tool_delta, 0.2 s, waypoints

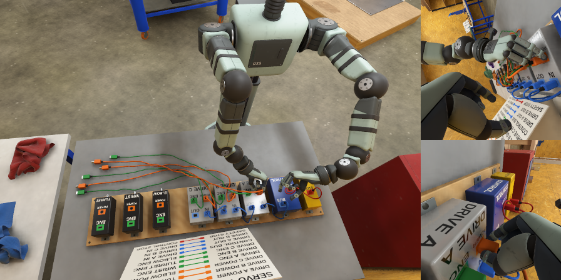R 227 873 259, 9 73 -68, 99 1 14, 1, tips 8 34 101, 12 59 106, 6 38 52, -8 37 47. L 296 751 217, -51 57 -65, 82 9 -57, 20, tips 12 -17 105, 12 -62 105, 5 -36 62, -8 -34 55. Base. Camera 1778, 4 87 49, 100 -4 0

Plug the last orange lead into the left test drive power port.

R496505497501501499501t500500499i500501500m500500500r500500500 L499500502500500500499t500500500i500500500m500500500r500500500 B500500500
